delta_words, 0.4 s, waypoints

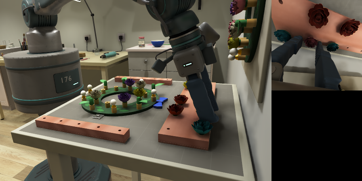R 156 185 424, 35 94 -3, 35 -10 93, 43. Camera 1024, -2 31 95, 100 5 0

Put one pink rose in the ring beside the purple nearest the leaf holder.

R down 2 near 2
